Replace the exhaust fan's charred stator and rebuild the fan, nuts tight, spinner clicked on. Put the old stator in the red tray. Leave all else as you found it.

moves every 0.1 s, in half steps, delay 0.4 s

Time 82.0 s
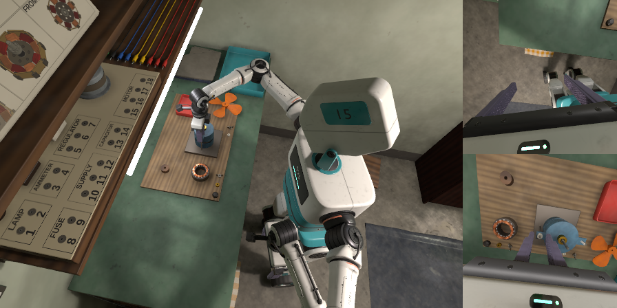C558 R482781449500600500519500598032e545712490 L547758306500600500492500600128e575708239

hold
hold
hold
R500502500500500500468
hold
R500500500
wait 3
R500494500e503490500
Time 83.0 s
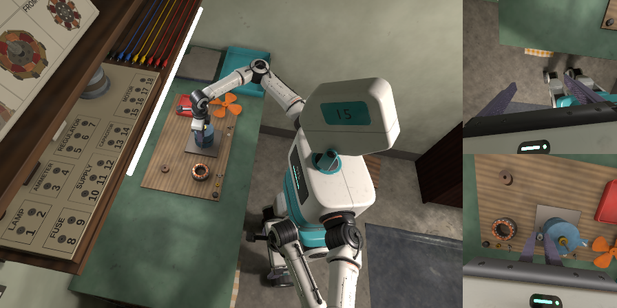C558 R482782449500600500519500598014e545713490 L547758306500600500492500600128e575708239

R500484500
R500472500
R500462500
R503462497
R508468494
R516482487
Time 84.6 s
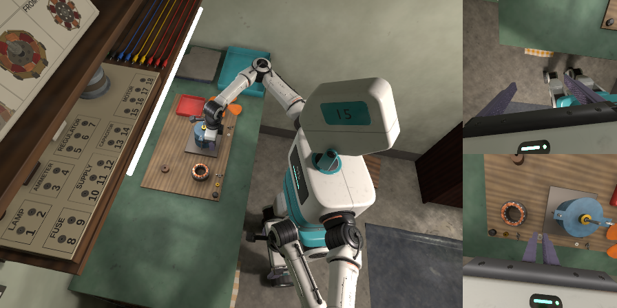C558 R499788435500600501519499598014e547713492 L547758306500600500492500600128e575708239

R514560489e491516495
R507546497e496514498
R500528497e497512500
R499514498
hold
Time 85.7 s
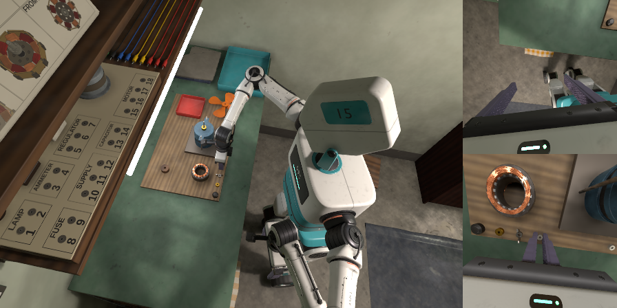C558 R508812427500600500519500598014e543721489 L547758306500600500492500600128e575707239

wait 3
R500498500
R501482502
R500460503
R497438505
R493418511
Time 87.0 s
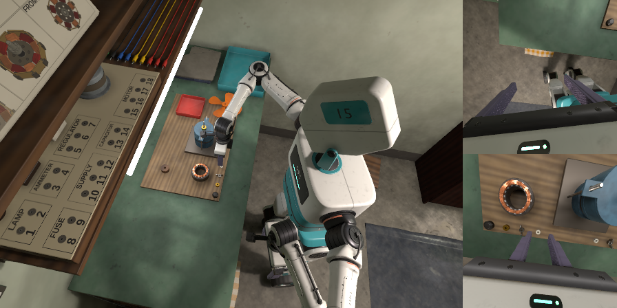C558 R506793430500600500519500598044e547715493 L547758306500600500492500600128e575707239

R465416556
R462426564
R458438569
R460460565
R464484557
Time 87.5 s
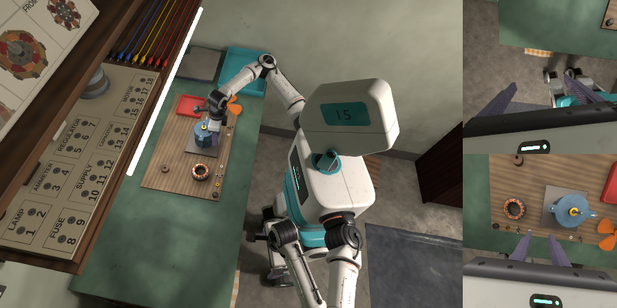C558 R498768443500600499518501598044e552708495 L547758306500600500492500600128e575708239

R469512548
R476536537
R484558528
R489568519e506516508
R495558509
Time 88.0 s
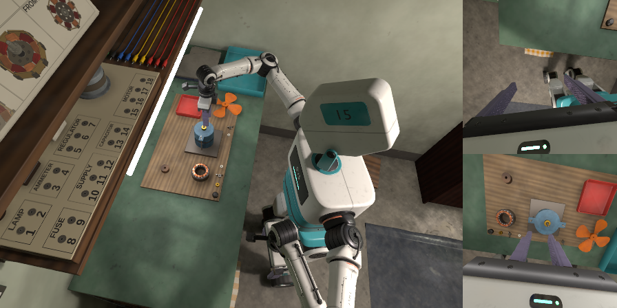C558 R488759459501600499518501598044e552707495 L547758306500600500492500600128e575708239

R497538503
R500520500
R500508500
hold
hold
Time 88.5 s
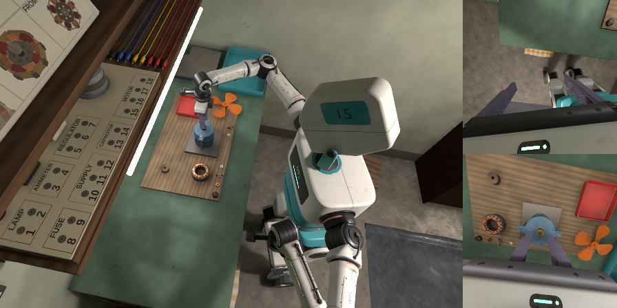C558 R485774464501600500519500598044e553711496 L547758306500600500492500600128e575708239

hold
R500506500
R500516500500502500500
R500524503
R501528502
R500524500
R500514500
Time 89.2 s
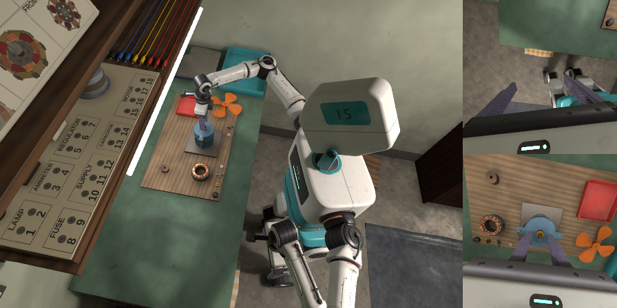C558 R485776464500600500519500598044e553712496 L547758306500600500492500600128e575708239

R500508500
hold
hold
hold
hold
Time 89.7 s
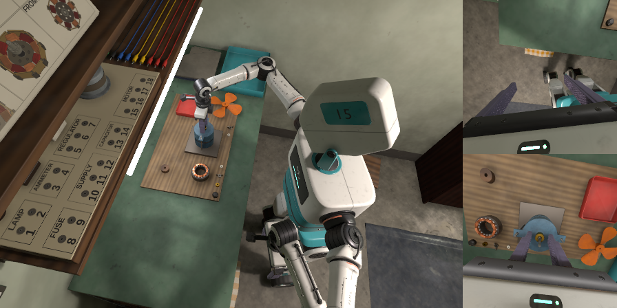C558 R485782464500600500519500598044e553714496 L547758306500600500492500600128e575708239

hold
hold
R500500500500500500460
R500500500500500500460
R500500500500500500460
R500500500500500500467
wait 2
R500494500
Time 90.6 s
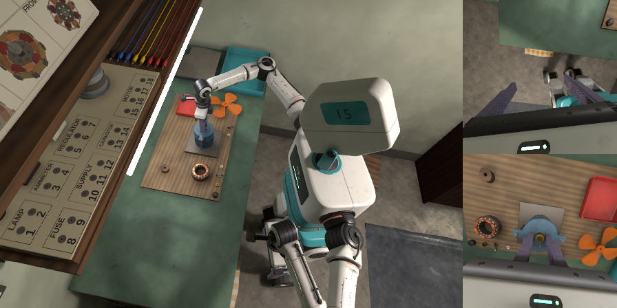C558 R485782464500600500519500598023e553714496 L547758306500600500492500600128e575708239

R500484500
R500466500
R500448500
R500436500
R500430500
R500432500e497474493
R500432497e495472491
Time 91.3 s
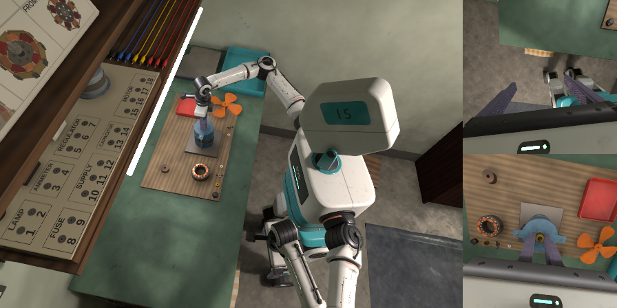C558 R485775464500600500519500598023e553712496 L547758306500600500492500600128e575708239

R502438499
R502448499
R510458497
R524464491
R533468484
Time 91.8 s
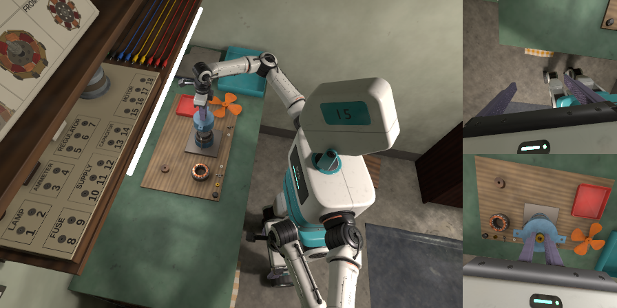C558 R485757464500600500519500598023e552706494 L547758306500600500492500600128e575708239

R534468472
R522476464500500500500
R506486459
R484500454
R460516447
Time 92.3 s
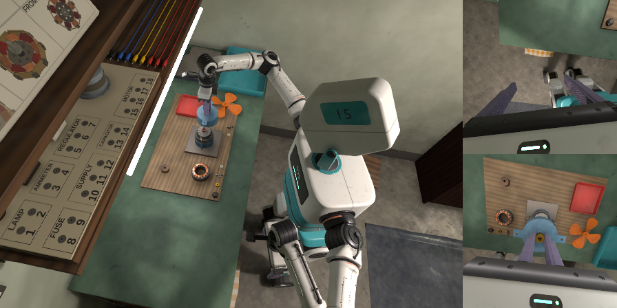C558 R492747460500600500519500598023e554704495 L547758306500600500492500600128e575708239

R443532445e452488459
R433544446
R432552450
R433562454
R439570459
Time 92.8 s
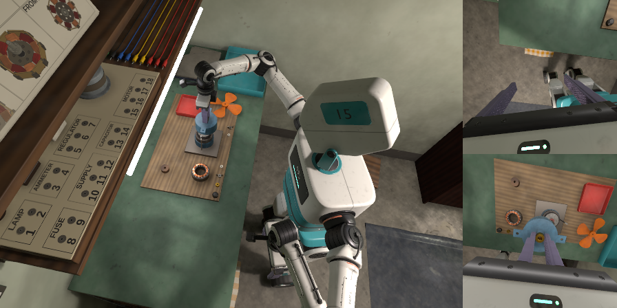C558 R485750447501600500519500598023e545701488 L547758306500600500492500600128e575708239

R444578463
R452584469
R460590473
R468592479e476536473 L500500500
R479592486e481536479
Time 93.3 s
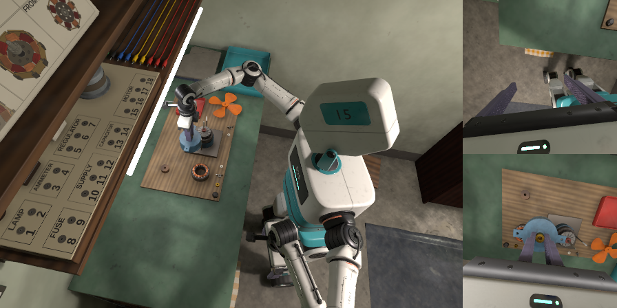C558 R468768434501600500519500598023e531706474 L547758306500600500492500600128e575708239

R487582493e491534489
R493568498e496528495
R499548498
R500528500
R500514500
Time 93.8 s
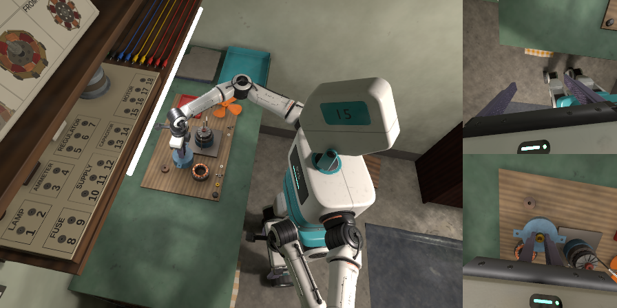C558 R461792429500600500519500598023e525716467 L546758306500600500492500600128e575708239

hold
hold
R500502500500500500521
hold
hold
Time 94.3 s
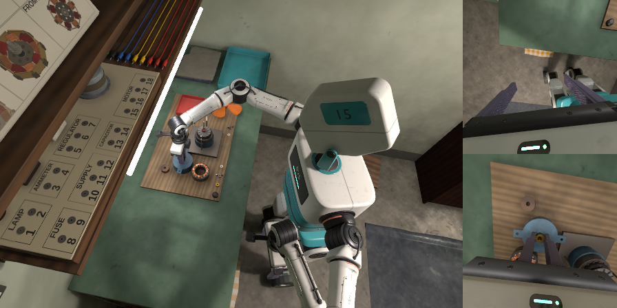C558 R460800429500600500519500598023e524719466 L547758306500600500492500600128e575708239

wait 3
R501492502
R501476502
R501456502500500503500
R505440506501498504500
R513432520502496509500
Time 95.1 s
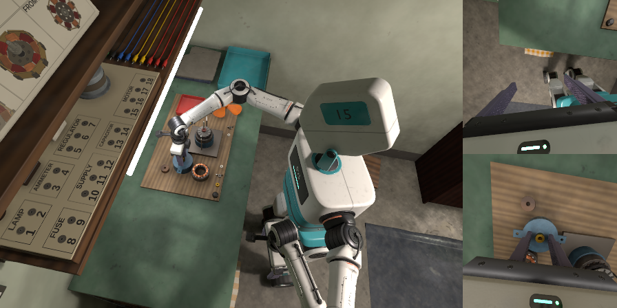C558 R460800429500600500519500598044e524719466 L547758306500600500492500600128e575708239

R520426535503494513500
R530426547503492516500
R539432556503492516500
R543440560501492517500
R544448565502490519500
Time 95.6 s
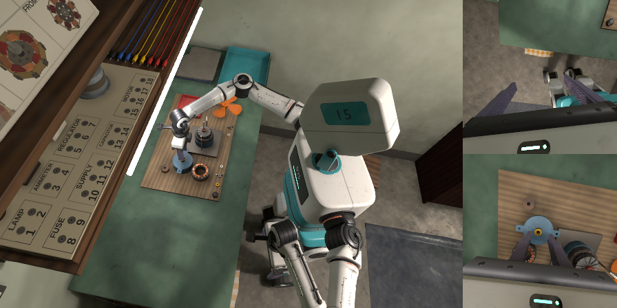C558 R462786432494600501517500599044e530712475 L546758306500600500492500600128e575708239

R547454568504490517500
R548460569503492516500
R546472563500494513500
R540486553502496509500
R528496539501496504500
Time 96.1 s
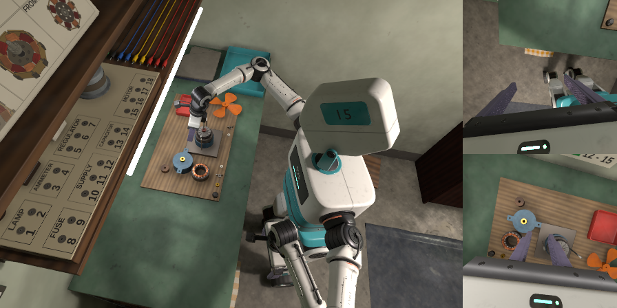C558 R473768448476597502509500600044e551710495 L546758306500600500492500600128e575708239

R516506523500498503500
R507510512
hold
hold
R502502499
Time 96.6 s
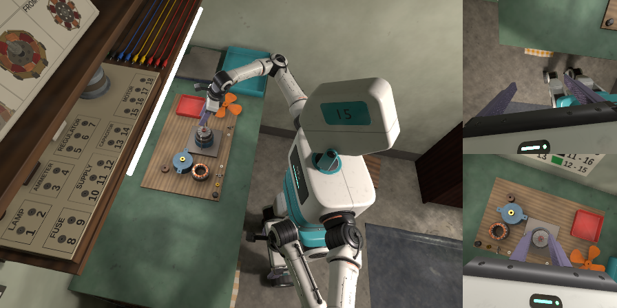C558 R484763463466594501503500600044e568715504 L547758306500600500492500600128e575708239

hold
hold
hold
R500500500500500500486
hold
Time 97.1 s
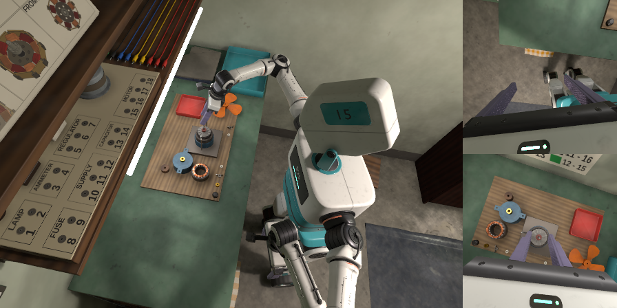C558 R484764464466594501504500600044e569716504 L546758306500600500492500600128e575708239

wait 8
R500504500
R501512502
R501522502
R501530502
R500534500
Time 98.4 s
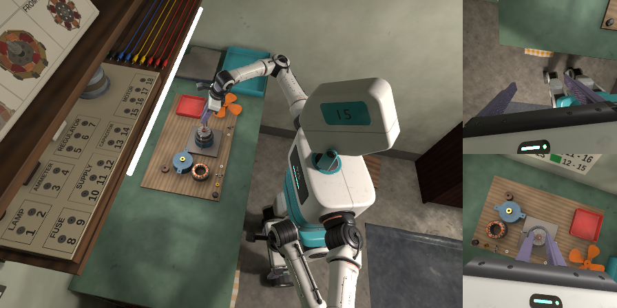C558 R484765464466594501504500600030e569716504 L547758306500600500492500600128e575708239

R500534500
R500528500
R501520502
R500512500
hold
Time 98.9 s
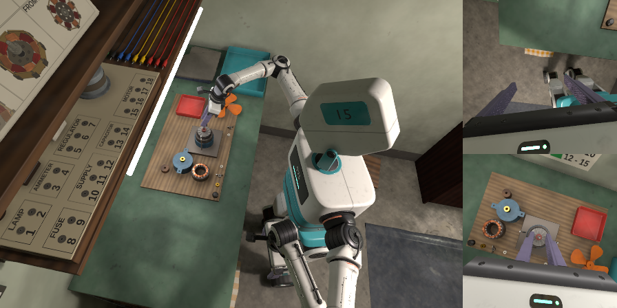C558 R485772464466594501504500600030e570717504 L546758306500600500492500600128e575708239

R500502500
hold
hold
hold
hold
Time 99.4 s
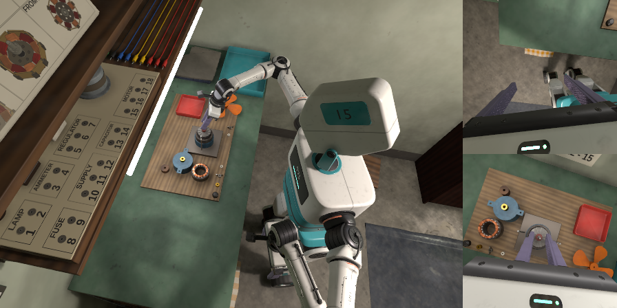C558 R485776464466594501504500600030e570718504 L546758306500600500492500600128e575708239

hold
R500500500500498500470
hold
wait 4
R500498500
R500492500
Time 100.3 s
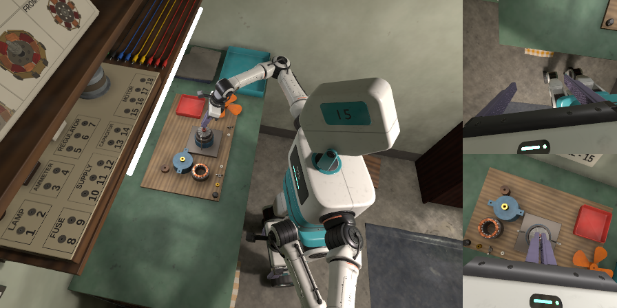C558 R485776464466594501503500600006e570718505 L546758306500600500492500600128e575708239

R500484500
R500476500
R502464499
R502450499e495486497
R500440500e495482497
R500438500501500502500e495482497
R500446497
R499458498
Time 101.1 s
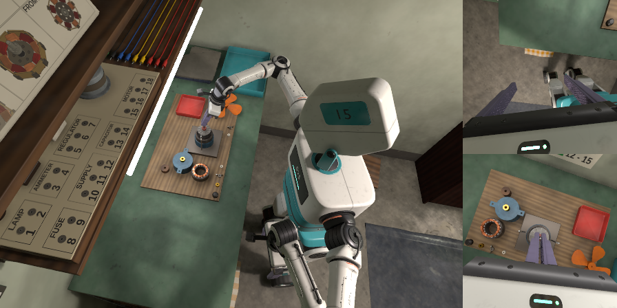C558 R485770464466594501503500600006e570717504 L546758306500600500492500600128e575708239

R500474500
hold
hold
hold
R499478498
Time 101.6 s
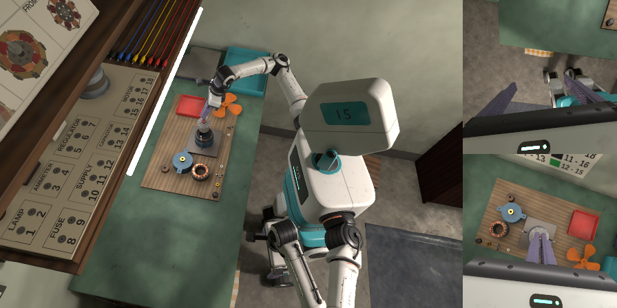C558 R485757464466594501503500600006e568713503 L546758306500600500492500600128e575708239

R496460495
R486450486
R474452474
R459462461
R444478450
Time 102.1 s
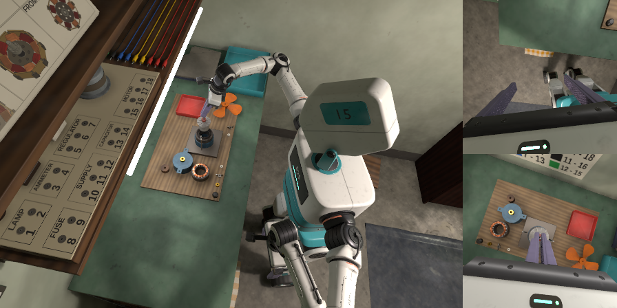C558 R484754464466594501503500600006e567712503 L546758306500600500492500600128e575708239

R431496440e437468456
R425512435e434472450
R425526432
R426536434
R428544435
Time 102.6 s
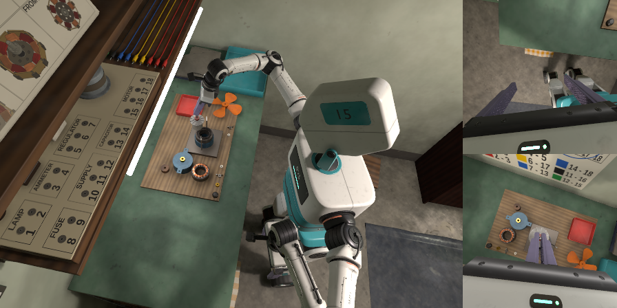C558 R474745454466594501503500600006e552704494 L546758306500600500492500600128e575708239

R430548438
R433554441
R438560445
R447562453
R460558466
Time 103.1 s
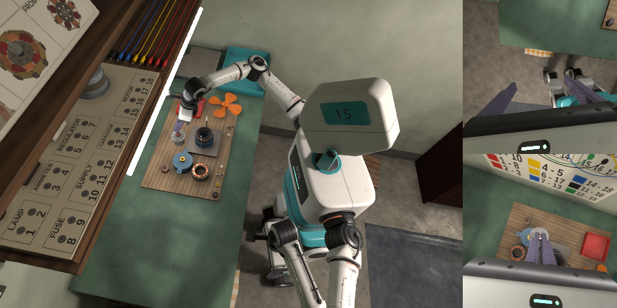C558 R453755435466594501503500600006e534703477 L546758306500600500492500600128e575708239

R477546480
R492532493
R498516501
R501504502
hold
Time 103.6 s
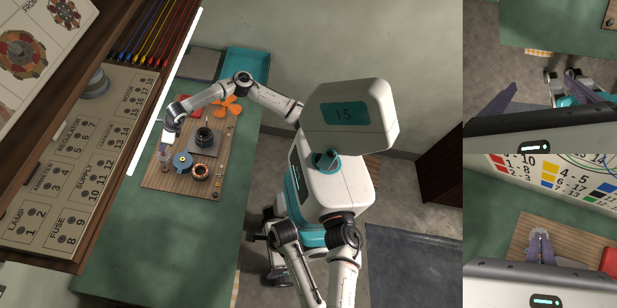C558 R439772422466594501503500600006e524710463 L546758306500600500492500600128e575708239

hold
hold
hold
R503496500
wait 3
R500502500
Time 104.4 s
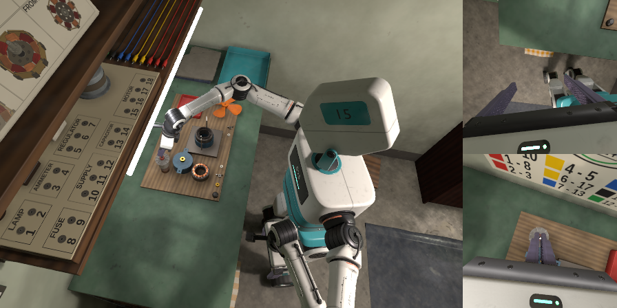C558 R438775422466594501503500600006e524711463 L546758306500600500492500600128e575708239

R502510499
R502512499
R500508500
R500502500
hold
hold
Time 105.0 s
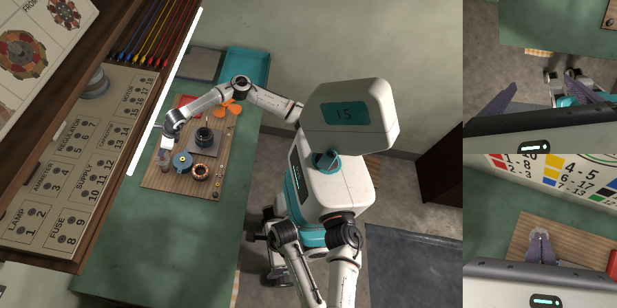C558 R438777422466594501503500600006e523712463 L546758306500600500492500600128e575708239

R502508499
R502520499
R501522502
R501512502
R500502500
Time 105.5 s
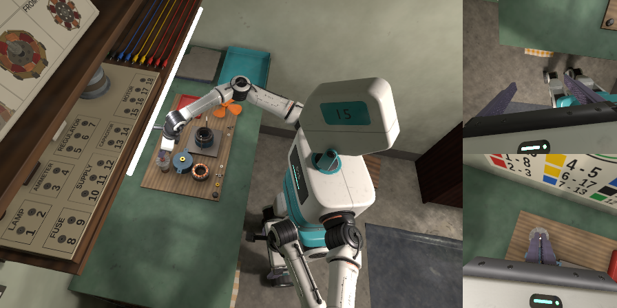C558 R438779422466594501503500600006e523713463 L546758306500600500492500600128e575708239

hold
hold
R502502499500500500540
R502502499500500500540
R500502500500500500540
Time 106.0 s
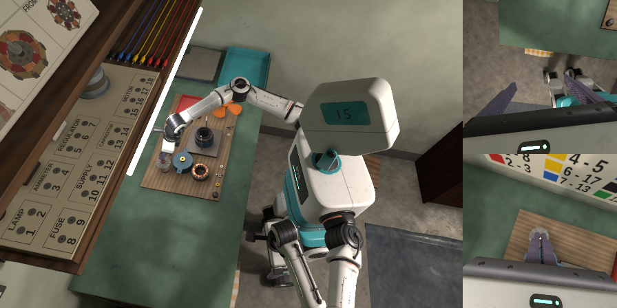C558 R438783422466594501503500600006e523714463 L546758306500600500492500600128e575708239

R500502500500500500540
R500502500500500500540
R500500500500500500540
R500500500500500500540
R500500500500500500536
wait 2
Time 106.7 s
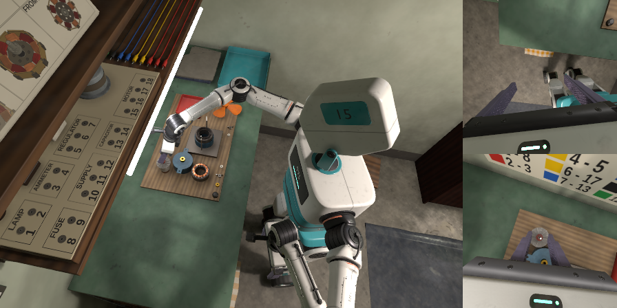C558 R438783422466594501503500600060e523714463 L546758306500600500492500600128e575708239

R500498500
R500484500
R500466500
R500456500
R503456503500502500500
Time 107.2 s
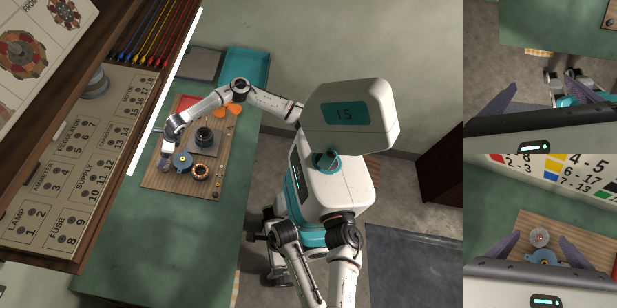C558 R438783422466594501503500600106e523714463 L546758306500600500492500600128e575708239

R510466510500506500500e508474507
R521480519499510498500e512482518
R536492532499516498500e519490533
R548500544500522497500
R554504552500530497500
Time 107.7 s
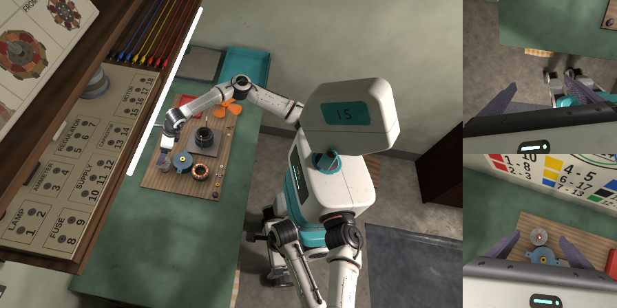C558 R439773423465594502505500600106e524709464 L546758306500600500492500600128e575708239

R558510553499534496500
R557512552499534496500
R553514550499534496500
R554514549499534496500
R553514547499534496500
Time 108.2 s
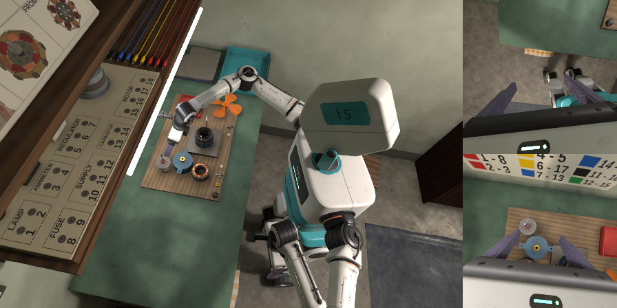C558 R452773435469595509528500596106e532707476 L547758306500600500492500600128e575708239

R553516547497536497500
R553518547497536497500
R554520549499534496500
R557522552499532496500
R554524549497530497500
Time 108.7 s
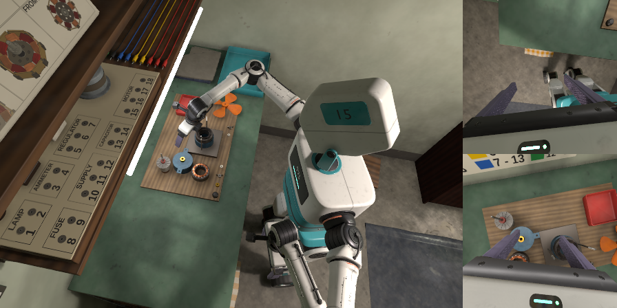C558 R467777448475595517558501581106e540709486 L546758306500600500492500600128e575708239

R551524544497526497500
R539520533497518497500
R523516520499512498500
R510510510
R504506505
